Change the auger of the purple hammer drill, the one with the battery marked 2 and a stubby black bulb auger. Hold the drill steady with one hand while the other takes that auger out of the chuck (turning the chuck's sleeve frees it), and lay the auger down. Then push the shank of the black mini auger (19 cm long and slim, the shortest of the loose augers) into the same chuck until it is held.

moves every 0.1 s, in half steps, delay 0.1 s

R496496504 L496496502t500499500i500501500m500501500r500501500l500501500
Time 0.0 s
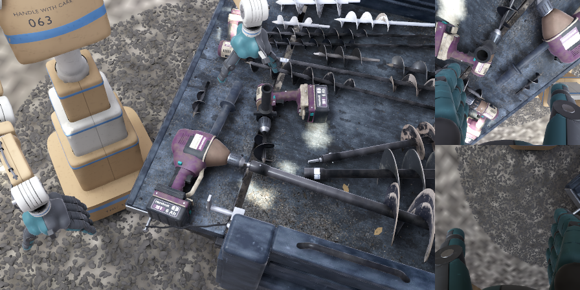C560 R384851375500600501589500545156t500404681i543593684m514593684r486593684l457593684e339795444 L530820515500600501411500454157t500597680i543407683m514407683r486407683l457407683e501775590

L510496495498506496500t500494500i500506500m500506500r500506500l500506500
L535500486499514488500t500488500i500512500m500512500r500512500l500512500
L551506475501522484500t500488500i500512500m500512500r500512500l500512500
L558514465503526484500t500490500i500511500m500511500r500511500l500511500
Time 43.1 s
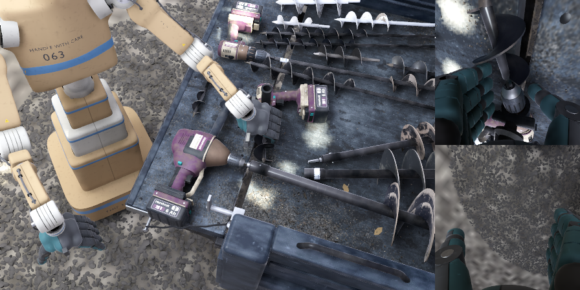C560 R384890375500600501589500545156t500404681i543593684m514593684r486593684l457593684e338836444 L552883493543588522411537525063t500551680i543463686m514463686r486463686l457463686e484844550

Lt500494500i500509498m500509498r500509498l500509498
Li500508498m500508498r500508498l500508498
hold
Li500503499m500503499r500503499l500503499
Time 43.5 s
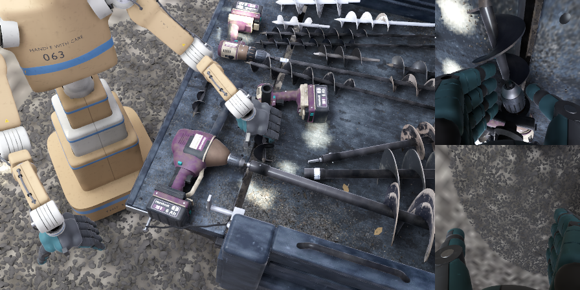C560 R384890375500600501589500545156t500404681i543593684m514593684r486593684l457593684e339836444 L552883493543588522411537525052t500548680i543470684m514470684r486470684l457470684e484844550

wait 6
L496496504
L494498504
L494498504
hold
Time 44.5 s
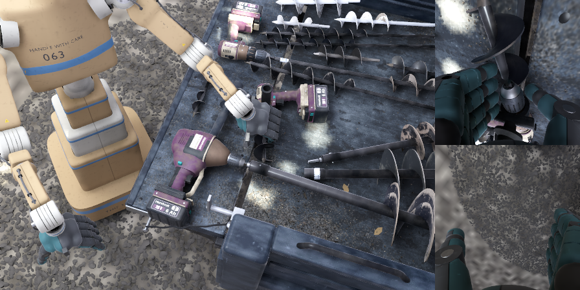C560 R384890375500600501589500545156t500404681i543593684m514593684r486593684l457593684e339836444 L552883493543588522411537525048t500546680i543472683m514472683r486472683l457472683e484844550

hold
Lt500486503i500506507m500506507r500506507l500506507
Lt500458504i500513512m500513512r500513512l500513512
Lt500433496i500512510m500512510l500512510
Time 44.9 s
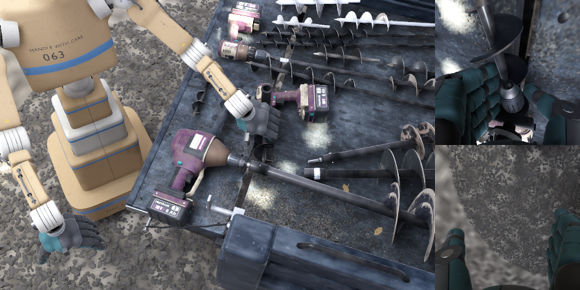C560 R384890375500600501589500545156t500404681i543593684m514593684r486593684l457593684e339836444 L552883493543588522411537525039t500539684i543474691m514474691r486474691l457474691e484844550

Lt500403468r500512504
Li500509500m500509500r500513500l500509500
Lt500415461i500513499m500512499r500518499l500512499
Lt500426463m500520499r500525498l500519499
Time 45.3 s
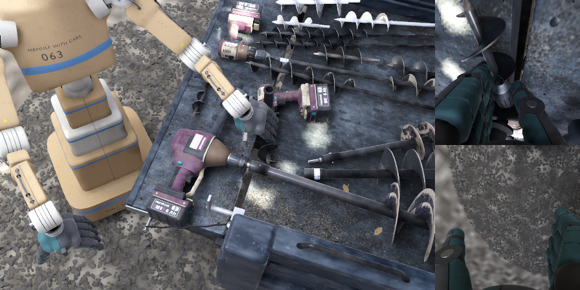C560 R384890375500600501589499545156t500404681i543593684m514593684r486593684l457593684e339835444 L549882492542588522410537524035t500517693i543457698m514457698r486456698l457457698e484844549

R502494504 Li500529499m500529499r500535498l500529499
Lt500437465i500536498m500536498r500541497l500535498
Lt500434463i500540497m500539497r500545496l500539497
L508502506502504504500t500434464i500543496m500543496r500548495l500542496
